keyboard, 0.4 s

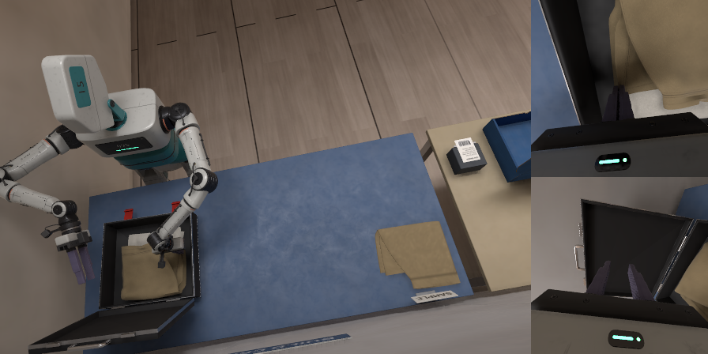R -773 1151 98, 29 34 -90, -4 94 34, 42. L -570 1502 244, 0 100 0, -99 0 -16, 2. Base. Camera 1556, -11 92 36, 99 12 0

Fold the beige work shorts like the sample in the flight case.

L> d3 f1 w1 x2
